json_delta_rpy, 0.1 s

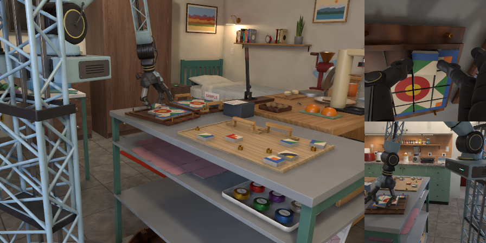R 617 5 52, 21 -3 -98, 96 -18 21, 45, tips 0 -36 176, 30 94 176, 0 33 178, -30 96 176. Camera -655 -899 373, 84 48 -26, 50 -86 3

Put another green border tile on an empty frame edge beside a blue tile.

{"arm": {"position": {"x": -0.4, "y": 0.0, "z": -0.6}, "grip": 0.20, "thumb": {"thumb_x": 0.0, "thumb_y": -2.5, "thumb_z": 0.9}, "middle": {"middle_x": 0.0, "middle_y": 2.3, "middle_z": 0.7}}}
